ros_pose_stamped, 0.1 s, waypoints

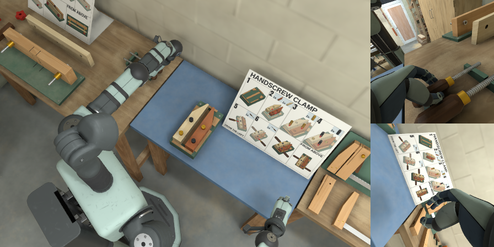R 501 -384 998, 47 -10 -88, 79 50 36, 29, tips 12 19 104, 20 60 105, 5 61 105, -8 34 55. L 474 450 876, -15 47 -87, 95 30 0, 24, tips 13 -21 104, 20 -57 105, 5 -58 105, -8 -34 54. Base. Camera 96 -344 2215, 25 32 -91, 79 -61 0
right_pose: {position: {x: 0.5010, y: -0.3838, z: 0.9976}, orientation: {x: 0.494, y: 0.834, z: 0.079, w: 0.233}}
right_gripper: {position: 0.0293}
right_thumb: {thumb_x: 0.0124, thumb_y: 0.0185, thumb_z: 0.1042}
right_index: {index_x: 0.0202, index_y: 0.0603, index_z: 0.1050}
right_middle: {middle_x: 0.0048, middle_y: 0.0605, middle_z: 0.1053}
right_ring: {ring_x: -0.0084, ring_y: 0.0341, ring_z: 0.0555}
left_pose: {position: {x: 0.4743, y: 0.4498, z: 0.8763}, orientation: {x: -0.570, y: -0.780, z: -0.150, w: 0.207}}
left_gripper: {position: 0.0239}
left_thumb: {thumb_x: 0.0133, thumb_y: -0.0210, thumb_z: 0.1042}
left_index: {index_x: 0.0198, index_y: -0.0573, index_z: 0.1053}
left_middle: {middle_x: 0.0049, middle_y: -0.0576, middle_z: 0.1048}
left_ring: {ring_x: -0.0084, ring_y: -0.0342, ring_z: 0.0539}
base: {forward: 0.0000, left: 0.0000, turn_left: 0.000}

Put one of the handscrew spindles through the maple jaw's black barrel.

right_pose: {position: {x: 0.5015, y: -0.3833, z: 0.9975}, orientation: {x: 0.490, y: 0.836, z: 0.079, w: 0.235}}
right_gripper: {position: 0.0295}
right_thumb: {thumb_x: 0.0126, thumb_y: 0.0187, thumb_z: 0.1043}
right_index: {index_x: 0.0202, index_y: 0.0597, index_z: 0.1050}
right_middle: {middle_x: 0.0048, middle_y: 0.0606, middle_z: 0.1052}
right_ring: {ring_x: -0.0084, ring_y: 0.0341, ring_z: 0.0556}
left_pose: {position: {x: 0.4743, y: 0.4498, z: 0.8963}, orientation: {x: -0.570, y: -0.780, z: -0.151, w: 0.209}}
left_gripper: {position: 0.0089}
left_thumb: {thumb_x: 0.0143, thumb_y: -0.0410, thumb_z: 0.0982}
left_index: {index_x: 0.0188, index_y: -0.0473, index_z: 0.1023}
left_middle: {middle_x: 0.0049, middle_y: -0.0486, middle_z: 0.1018}
left_ring: {ring_x: -0.0084, ring_y: -0.0342, ring_z: 0.0513}
base: {forward: -0.0001, left: 0.0002, turn_left: -0.001}
